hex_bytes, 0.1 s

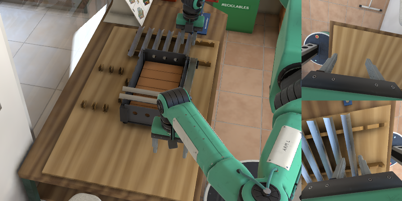R 180 1045 1414, 0 100 0, 98 0 -19, 36. L 78 979 768, 1 100 0, -98 1 21, 80. Base. Camera 1121, 1 71 71, 100 -2 0

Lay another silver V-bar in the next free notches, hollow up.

81080880F800800800AA6800800800800800800466800800800
